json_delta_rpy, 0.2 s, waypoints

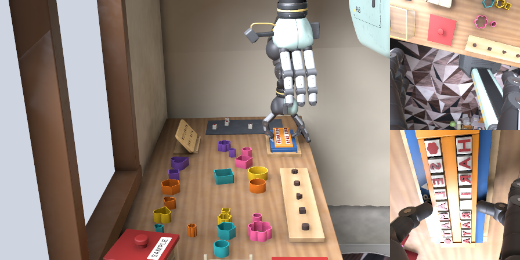R 274 -350 35, 4 -1 -100, -99 16 -4, 56, tips 0 -39 137, 23 81 145, 0 35 136, -23 84 142. L 417 357 408, 0 0 -100, 0 -100 0, 126, tips 0 76 145, 23 -74 147, 0 -74 147, -23 -74 147. Base. Camera 688 1465 726, -6 -94 -33, -100 8 -5

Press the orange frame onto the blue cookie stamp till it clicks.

{"right": {"position": {"x": 0.0, "y": 0.0, "z": 2.0}, "rotation": {"roll": 0.3, "pitch": 0.6, "yaw": -0.1}, "grip": 0.49, "thumb": {"thumb_x": 0.0, "thumb_y": -0.9, "thumb_z": 0.4}, "index": {"index_x": 0.0, "index_y": 10.0, "index_z": -7.0}, "middle": {"middle_x": 0.0, "middle_y": 4.0, "middle_z": 4.0}, "ring": {"ring_x": 0.0, "ring_y": 7.0, "ring_z": -4.0}}, "left": {"position": {"x": 0.6, "y": -0.2, "z": -0.2}, "rotation": {"roll": 0.0, "pitch": -0.1, "yaw": 0.0}}, "base": {"forward": -0.2, "left": -0.2, "turn_left": 0.0}}
